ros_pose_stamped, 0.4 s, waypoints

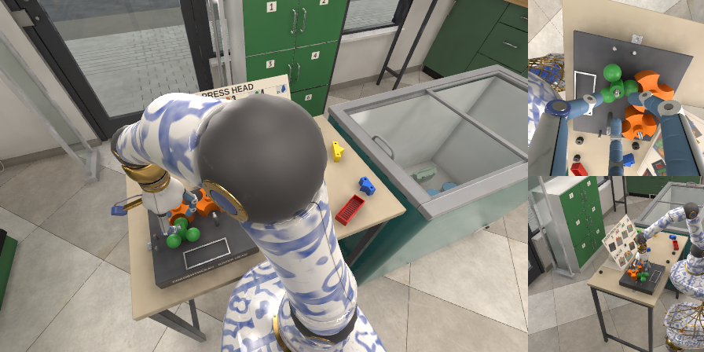R 374 227 146, -1 -1 -100, 95 -31 -1, 42, tips 0 -30 146, 25 14 147, -25 15 147. Base. Head -21 51. Camera 11 128 692, 59 -22 -78, -35 -94 0
pose: {position: {x: 0.3741, y: 0.2268, z: 0.1457}, orientation: {x: -0.809, y: -0.588, z: 0.005, w: 0.000}}
gripper: {position: 0.0424}
thumb: {thumb_x: 0.0000, thumb_y: -0.0297, thumb_z: 0.1464}
index: {index_x: 0.0248, index_y: 0.0142, index_z: 0.1466}
middle: {middle_x: -0.0254, middle_y: 0.0146, middle_z: 0.1467}
base: {forward: 0.0000, left: 0.0000, turn_left: 0.000}
head: {pan: -0.360, tilt: 0.890}

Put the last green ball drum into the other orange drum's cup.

pose: {position: {x: 0.3744, y: 0.2245, z: 0.1462}, orientation: {x: -0.811, y: -0.586, z: 0.007, w: -0.001}}
gripper: {position: 0.0426}
thumb: {thumb_x: 0.0000, thumb_y: -0.0290, thumb_z: 0.1465}
index: {index_x: 0.0251, index_y: 0.0145, index_z: 0.1467}
middle: {middle_x: -0.0253, middle_y: 0.0147, middle_z: 0.1468}
base: {forward: 0.0049, left: -0.0745, turn_left: 0.005}
